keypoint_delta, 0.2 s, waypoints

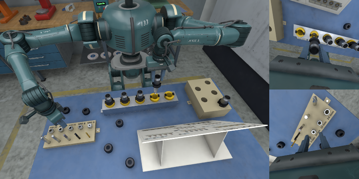R -367 579 285, 0 100 0, -79 0 61, 34. L 96 460 452, 1 100 0, -99 1 -13, 32. Base. Camera 690, -2 77 64, 100 3 0

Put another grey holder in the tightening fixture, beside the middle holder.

R500500500 L500510500511500501489500499 B500500500
